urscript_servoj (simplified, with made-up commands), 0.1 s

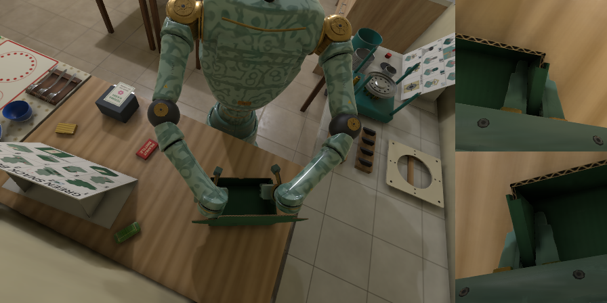R joints 80 12 -90 51 132 -116 75, 514 -128 785, -41 -1 -91, -2 100 0, 9. L joints 81 13 -92 57 134 -113 82, 492 102 787, -44 -2 -90, -3 100 -1, 9. Torso joints 278. Base. Camera 746 -153 1587, -45 10 -89, -1 99 12
right: servoj([1.4038, 0.2167, -1.5751, 0.8815, 2.2959, -2.0203, 1.3173])
right: rq_move(233)
left: servoj([1.4113, 0.2284, -1.6114, 0.9922, 2.3390, -1.9703, 1.4391])
left: rq_move(234)
set_torso([0.278])
set_base([0.000, 0.000, 0.0000])

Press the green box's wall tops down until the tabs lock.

right: servoj([1.3844, 0.1642, -1.5763, 0.7525, 2.3417, -2.0657, 1.2841])
right: rq_move(194)
left: servoj([1.3913, 0.1896, -1.6168, 0.9024, 2.3782, -2.0078, 1.4103])
left: rq_move(194)
set_torso([0.277])
set_base([0.000, 0.000, -0.0004])
